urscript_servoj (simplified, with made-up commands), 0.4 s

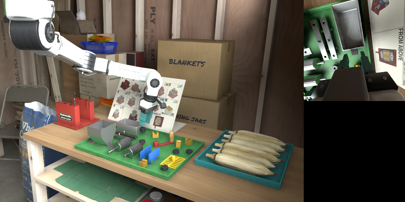R joints -25 69 96 73 -63 -89 -141, 838 -105 73, 0 22 -97, 100 -2 0, 38. Torso joints 554. Base. Camera -237 -798 544, 82 50 -27, 52 -85 2
servoj([-0.4315, 1.2006, 1.6695, 1.2686, -1.0954, -1.5494, -2.4576])
rq_move(152)
set_torso([0.554])
set_base([0.000, 0.000, 0.0000])

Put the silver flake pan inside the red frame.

servoj([-0.4169, 1.1546, 1.6776, 1.2106, -1.0571, -1.5049, -2.4350])
set_base([0.000, 0.000, 0.0001])
